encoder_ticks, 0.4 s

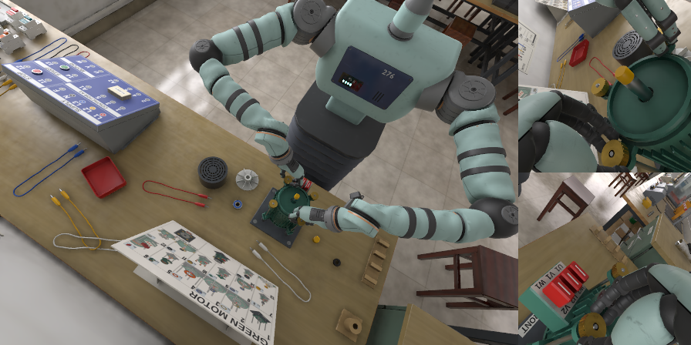R joints 64 52 -67 117 101 -62 -1, 370 -47 974, 0 -1 -100, 0 100 -1, 22, tips 14 22 104, 20 57 105, 5 56 104. L joints 73 49 -75 100 103 -53 0, 465 51 974, 0 2 -100, -26 97 2, 23, tips 11 -22 104, 20 -57 105, 4 -57 105. Torso joints 314. Base. Camera 748 -48 1659, -45 -11 -89, -51 85 15
2775,2638,1281,3374,3200,1346,2040,22,14,22,104,20,57,105,5,56,104,2878,2611,1196,3183,3217,1445,2052,23,11,-22,104,20,-57,105,4,-57,105,314,0,0,2048

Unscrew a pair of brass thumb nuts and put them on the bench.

2737,2603,1271,3540,2778,1088,2977,21,14,23,104,20,56,105,5,56,104,2895,2451,1264,2879,3674,996,1445,23,11,-22,104,20,-57,105,5,-56,105,314,0,0,2048
